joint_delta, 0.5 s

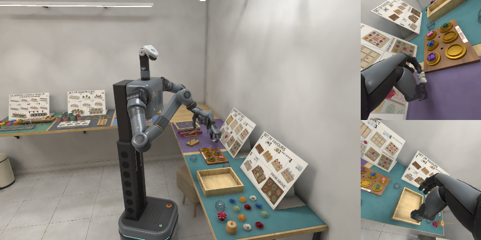R joints 18 48 -12 144 42 -101 40, 469 -190 352, -1 -1 -100, 98 21 -1, 63, tips 17 7 124, 27 86 125, 6 86 125, -13 40 66. L joints 26 70 -63 105 55 -24 8, 519 257 46, 1 1 -100, -76 65 -1, 14, tips 17 -24 108, 26 -65 109, 6 -44 65, -13 -42 58. Torso joints 786. Base. Camera 652 -1449 871, -23 91 -35, 97 24 -1

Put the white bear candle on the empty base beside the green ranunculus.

Rt500500500i500501500m500500500r500500500 L629490429485831452109497t501498498i500503499m500500500r500500500 B500500500
